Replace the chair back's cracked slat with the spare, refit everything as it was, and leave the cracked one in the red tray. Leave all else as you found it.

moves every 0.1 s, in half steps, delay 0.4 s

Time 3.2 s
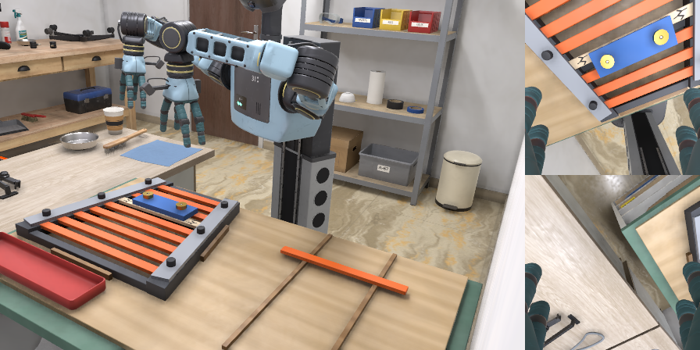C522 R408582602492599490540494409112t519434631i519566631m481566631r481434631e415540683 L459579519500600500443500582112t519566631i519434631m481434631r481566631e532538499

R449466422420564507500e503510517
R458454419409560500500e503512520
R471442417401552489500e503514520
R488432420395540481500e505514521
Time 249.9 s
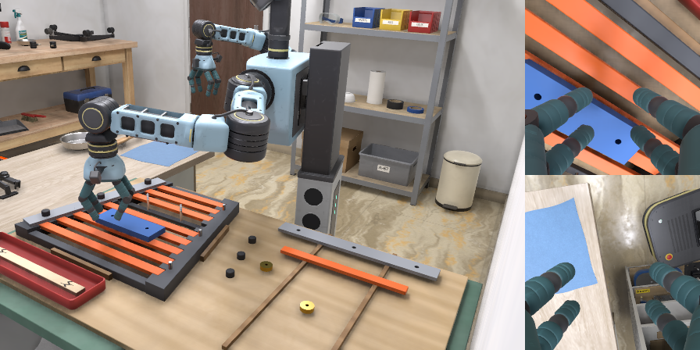C522 R453592692500600500579500439060t519462631i519538631m481537631r481462631e516552732 L422617488500600499400500491032t518524631i519476631m481476631r481524631e498569485

L503498500
hold
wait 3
B500500502
B500499509
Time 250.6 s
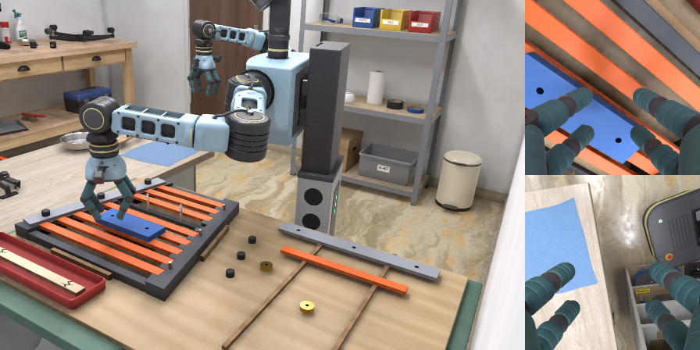C522 R453592692500600500579500439060t519462631i519538631m481537631r481462631e516552732 L423617488500600500401500488032t518524631i519476631m481476631r481524631e499569485

B501497519
L503498500 B501496530
B502495540
B502493548
B502492556
B503492563
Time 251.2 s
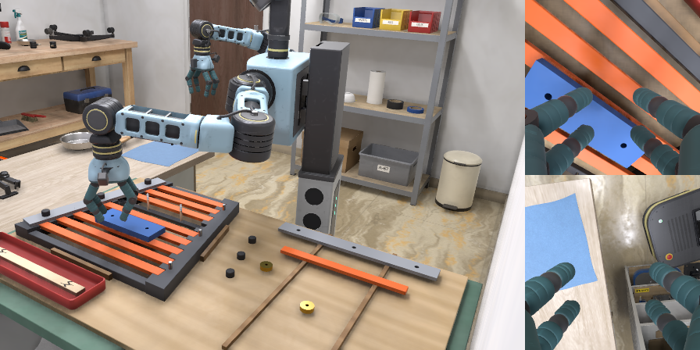C522 R450592690500600500581500441060t519462631i519538631m481537631r481462631e513552732 L426617485501600500401500485032t518524631i519476631m481476631r481524631e502569485

B503491568
B503490573
B503490576
B504490578
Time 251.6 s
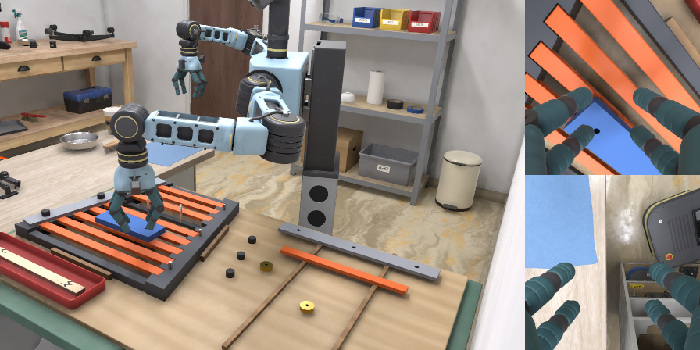C522 R439592681500600500588500453060t519462631i519538631m481537631r481462631e495552731 L444617475501600500404501471032t518524631i519476631m481476631r481524631e519569485

B504489579
B504489578
B503490576
B503491573
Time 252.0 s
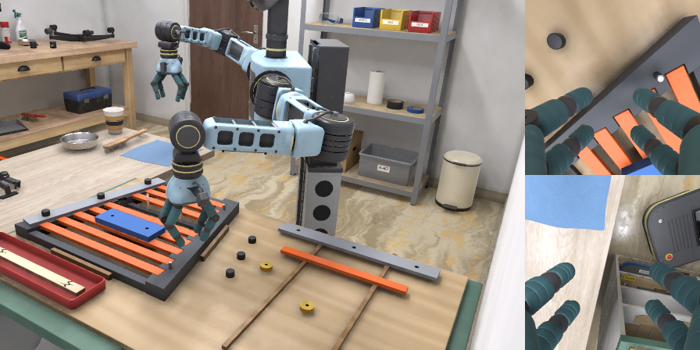C522 R424592664500600500596500474060t519462631i519538631m481537631r481462631e467552725 L475617464500600500413500451032t518524631i519476631m481476631r481524631e546569490

B503491568
B503492562
B502493554
B502493546
